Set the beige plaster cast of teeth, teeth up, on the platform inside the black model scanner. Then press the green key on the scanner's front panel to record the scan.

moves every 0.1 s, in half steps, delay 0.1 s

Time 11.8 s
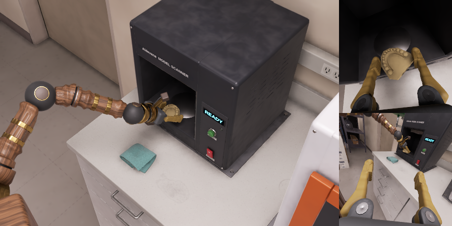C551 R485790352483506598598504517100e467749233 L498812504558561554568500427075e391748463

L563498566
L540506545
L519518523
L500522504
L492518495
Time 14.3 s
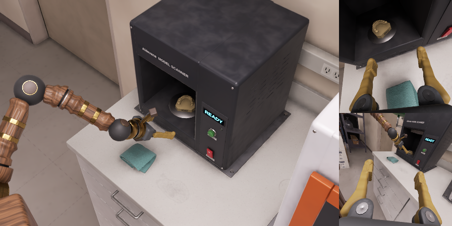C551 R485790352482506598598504517100e467749234 L489809480560560553566499425090e385740462

L584458399496514508460
L594456403496516508460
L600454408494516507460
L600456414494516507500
L597460434495514504500
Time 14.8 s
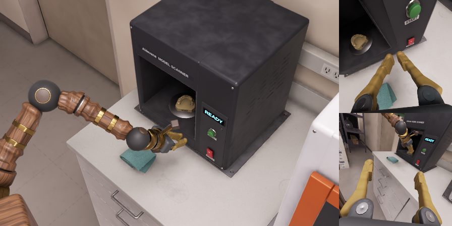C551 R485790352483506598598504517100e467749234 L508800459561565544558501419000e400734450

L589466459497512503500
L567478486
L543488506498504501500
L519494512
L506496511
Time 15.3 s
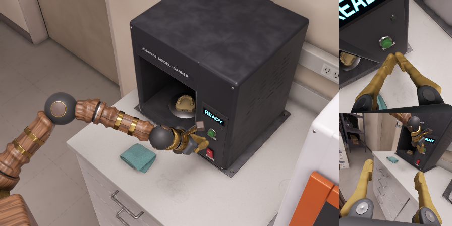C551 R485790352483506598598504517100e467749233 L524795453562568539553500415000e413737441

hold
hold
L493500498
hold
hold
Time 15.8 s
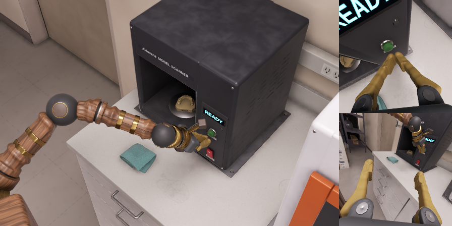C551 R485790352483506598598504517100e467749234 L525795455563568539553500415000e414738441

hold
L497498503
L501498508
L504498511
L504500511
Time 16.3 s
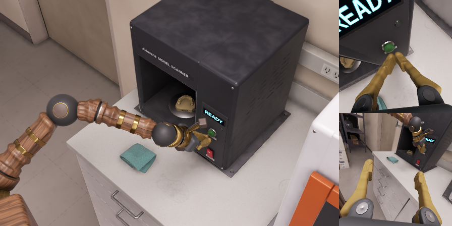C551 R485790352483506598598504517100e467749234 L526795456563568539553500415000e414739441

L503498509
L503498508
hold
hold
L489498493
